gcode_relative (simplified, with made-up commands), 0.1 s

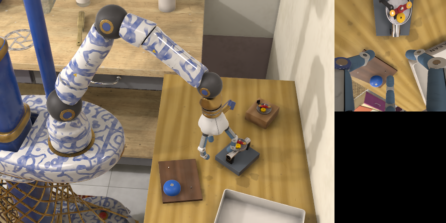R 563 0 1003, 15 -4 -99, 47 -88 11, 69, tips 0 -43 147, 37 21 146, -37 21 147. Base. Camera 625 -995 2143, -15 69 -71, 98 21 0

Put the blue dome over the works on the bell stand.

G91 G1 X-13.2 Y-11.9 Z-4.8 A-0.5 B1.3 C10.4 S69.6
